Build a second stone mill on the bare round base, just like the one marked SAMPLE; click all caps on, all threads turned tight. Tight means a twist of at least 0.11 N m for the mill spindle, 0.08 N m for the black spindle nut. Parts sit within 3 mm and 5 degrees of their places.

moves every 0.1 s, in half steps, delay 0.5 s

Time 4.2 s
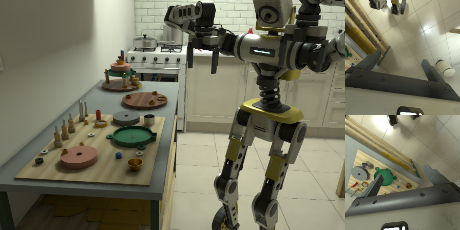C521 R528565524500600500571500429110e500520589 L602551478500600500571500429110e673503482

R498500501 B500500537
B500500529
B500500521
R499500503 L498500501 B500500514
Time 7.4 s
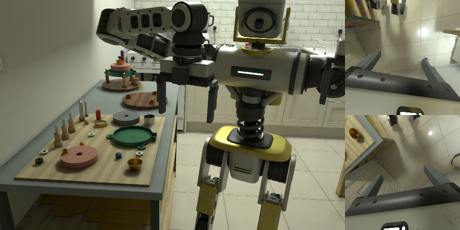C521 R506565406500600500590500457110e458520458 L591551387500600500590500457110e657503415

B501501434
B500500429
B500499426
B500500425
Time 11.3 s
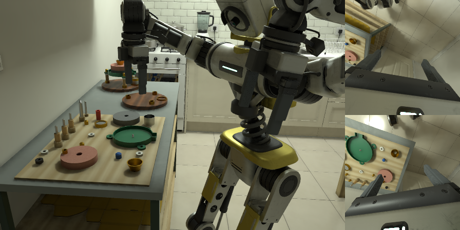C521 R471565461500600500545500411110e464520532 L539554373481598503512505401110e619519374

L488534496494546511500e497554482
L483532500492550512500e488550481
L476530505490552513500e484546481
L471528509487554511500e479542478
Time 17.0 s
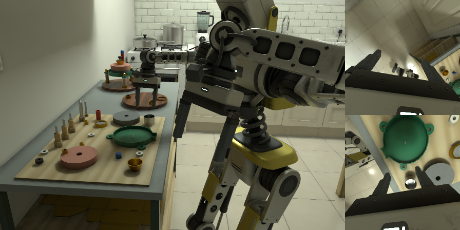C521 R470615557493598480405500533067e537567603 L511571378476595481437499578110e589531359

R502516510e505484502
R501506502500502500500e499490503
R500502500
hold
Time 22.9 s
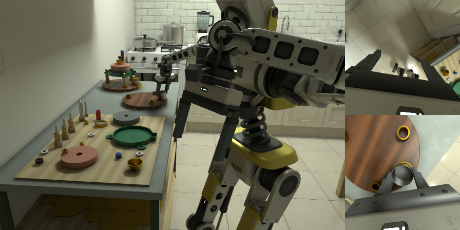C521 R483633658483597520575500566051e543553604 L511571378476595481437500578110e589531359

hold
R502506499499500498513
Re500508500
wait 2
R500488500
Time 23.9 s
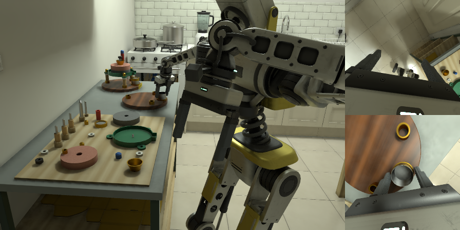C521 R483635658483597520575500566064e543555604 L511571378476595481437500578110e589531359

R461472445e500480500
R448482424
R440492414
R437500411
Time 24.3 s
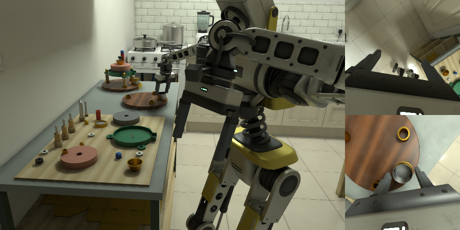C521 R483628658483597520575500566064e544550604 L511571378476595481437500578110e589531359

R436506409498498501500e465494503
R438508408e460500503
R438506408e456506502
R439506410
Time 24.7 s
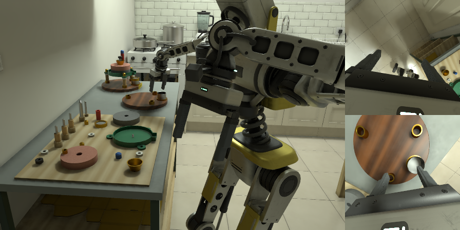C521 R474623645483596520576499565075e543545604 L511571378476595481437500578110e589531359

R437508411
R436508409
R436508409500498500500
R439508410
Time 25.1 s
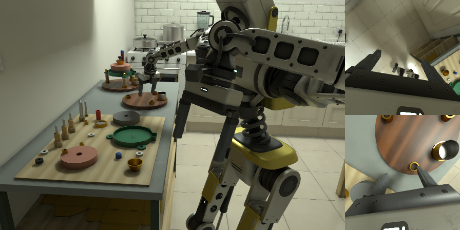C521 R461624628483597520575500566075e537544604 L511571378476595481437500578110e589531359

R439508410
R437506411
R439508410
R439510410
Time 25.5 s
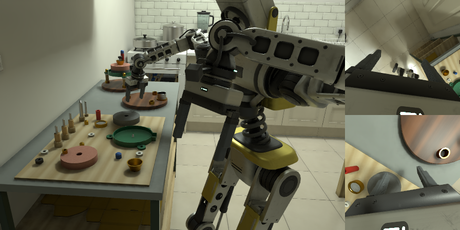C521 R447625608483597519575500566075e523546604 L511571378476595481437500578110e589531359

R439514412
R446514424
R460516443501498502500
R475514463
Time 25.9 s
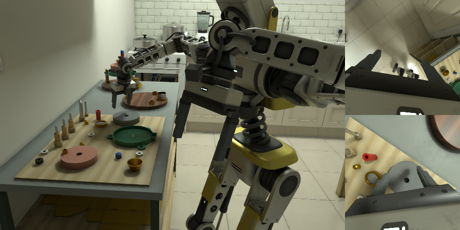C521 R432627586483597519575500567075e502550598 L511571378476595481437500578110e589531359

R486514480
R493510492e489496494
hold
hold
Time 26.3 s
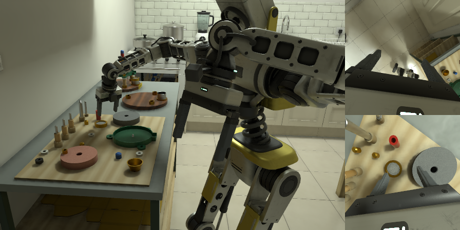C521 R420630570483597520575499567075e490554592 L511571378476595481437500578110e589531359

R502500499
hold
R496506506
R486516519499500498500
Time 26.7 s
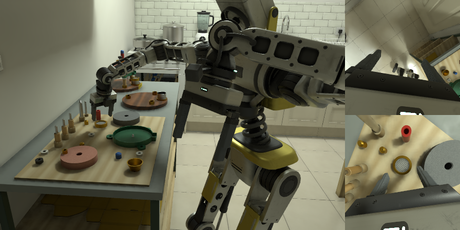C521 R417633565482596520574500567075e485556588 L511571378476595481437500578110e589531359

R482530520
R488542513
R496540506
R499528503
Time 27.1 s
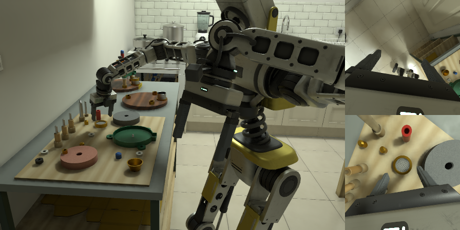C521 R416633565482596520574500567075e485555588 L511571378476595481437500578110e589531359

R501514502
hold
R500500500
hold
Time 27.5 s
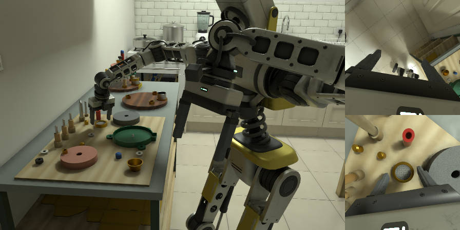C521 R414640568483597519574500567075e483557586 L511571378476595481437500578110e589531359

R500500500498500501460
R499500498498500501460
R500500500500500500460
R500500500500500500490
R500500500500500500490
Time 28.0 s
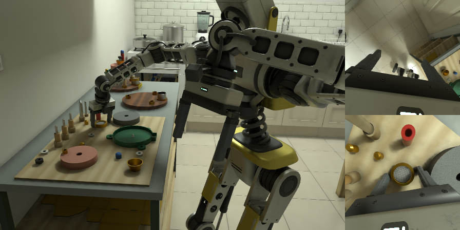C521 R414642568483597519574500567075e482558585 L511571378476595481437500578110e589531359

R500500500500500500490
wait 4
R501480502
R501460504
R507444517500502500500
R514440531500504500500
R526452554500506500500
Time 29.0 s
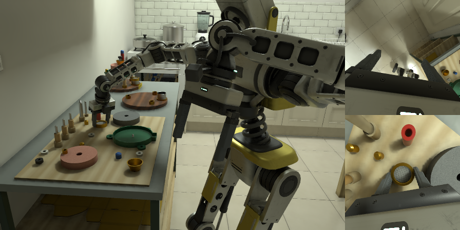C521 R414642568483597519574500567058e482558585 L511571378476595481437500578110e589531359

R534468570500508500500
R542482584500508500500
R549490590499508498500
R553494591499510498500
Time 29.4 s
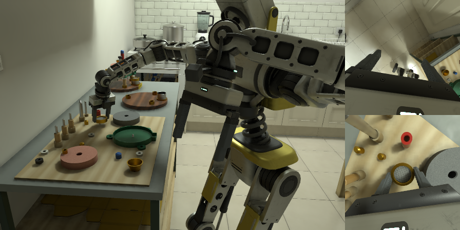C521 R415633571483597519575500567058e487555589 L511571378476595481437500578110e589531359

R555494590500512500500
R559492589500510500500
R562492585502510499500e562490521
R565492582502510499500e567490517
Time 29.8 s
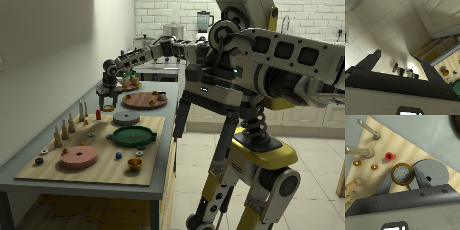C521 R421627584483597520578501563058e496552595 L511571378476595481437500578110e589531359

R567492581500510500500e563492514
R570492580500510500500
R573492576500512500500
R578494572500510500500
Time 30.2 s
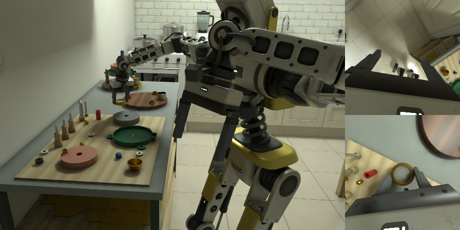C521 R434626604485597520582500557058e509549601 L511571378476595481437500578110e589531359

R579492570500510500500e563492501
R582492566500510500500e564498498
R583494564500510500500e559496496
R582494560500510500500e554496494
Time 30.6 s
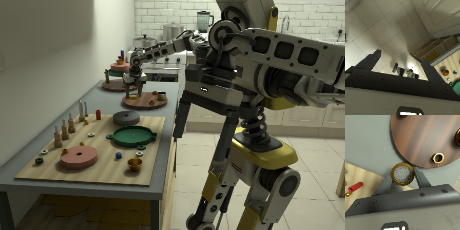C521 R449624621487597522586501550058e524547604 L511571378476595481437500578110e589531359

R578496555500510500500e546496492
R564504543499508498500e535504495
R546510529499506498500
R526514516
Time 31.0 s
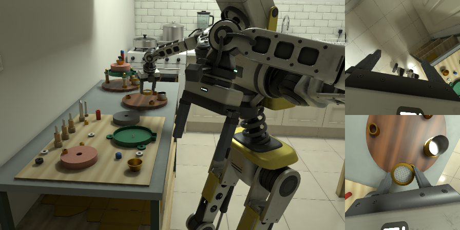C521 R466622637488597523590501543058e537545604 L511571378476595481437500578110e589531359

R511512506
R503506501
hold
hold
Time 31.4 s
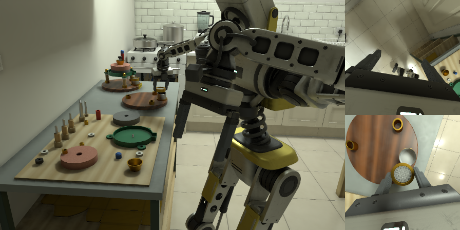C521 R483622648490597523593501537058e548544603 L511571378476595481437500578110e589531359

hold
hold
R493500514
R488502529
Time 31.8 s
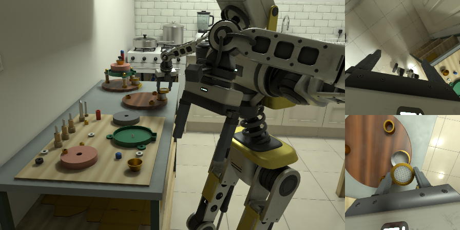C521 R486624650491597523593500536058e549545602 L511571378476595481437500578110e589531359

R484508536503500501500
R484510536
R490514523
R496516510
R499516503
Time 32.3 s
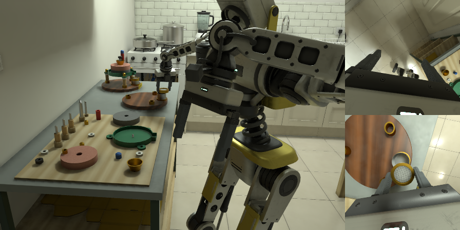C521 R485624652491597523593500536058e548546603 L511571378476595481437500578110e589531359

R500514500
R500512500
R500510500
R500506500
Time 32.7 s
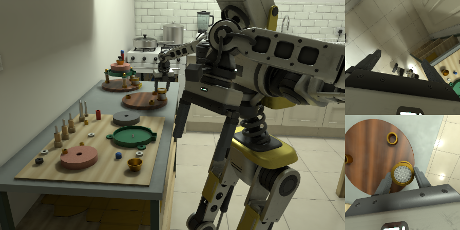C521 R483627659490597524593500536058e542549604 L511571378476595481437500578110e589531359

hold
hold
R500504500500500500514
hold
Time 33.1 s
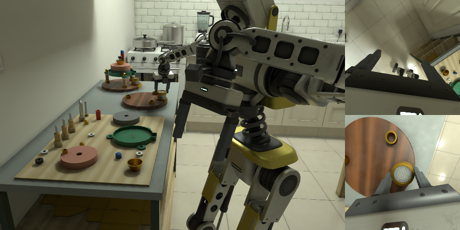C521 R483630659490597524593500536058e541550604 L511571378476595481437500578110e589531359

hold
hold
R500490500
R500474500
R497464493e514486497
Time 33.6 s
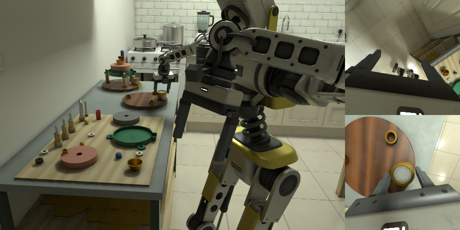C521 R483631659490596524593500536072e541550604 L511571378476595481437500578110e589531359

R490460480500496500500e513488499
R473462459500492500465
R457470435500488500500
R446480418502484499500
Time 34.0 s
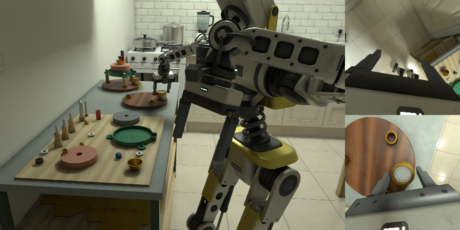C521 R483629659490596524593500536072e541550604 L511571378476595481437500578110e589531359

R441484411503482501500
R441490410501482502500e483492500
R441494410501484502500e479504502
R441496410501484502500
